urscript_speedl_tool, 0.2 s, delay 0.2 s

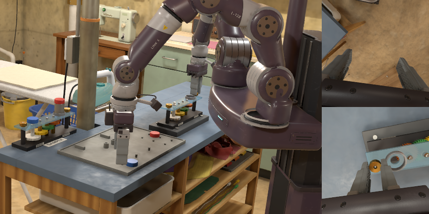R 198 587 2227, 0 100 -1, -51 -1 -86, 25. L -63 532 1323, 0 100 0, 13 0 -99, 94. Base. Camera 712, 2 29 96, 100 -8 0

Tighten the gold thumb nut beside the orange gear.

speedl(in_tool([0.004, 0.002, 0.001, 0.01, -0.01, 2.02]), a=5) # right
rq_move(204) # right
speedl(in_tool([0.000, 0.000, 0.000, 0.00, 0.00, 0.00]), a=5) # left
rq_move(0) # left
set_base([0.000, 0.000, 0.00])
